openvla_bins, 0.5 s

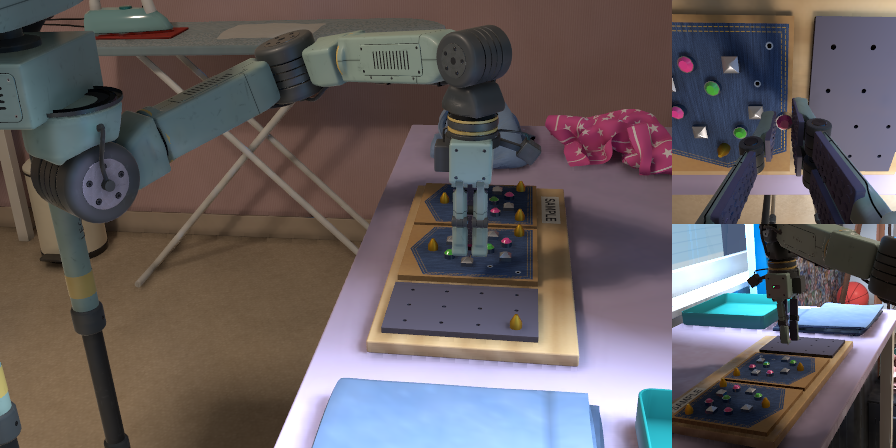R 180 20 1108, 5 92 40, -21 40 -89, 14. Camera 556, -6 -91 -40

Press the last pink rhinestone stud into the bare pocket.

148 125 145 128 128 128 1
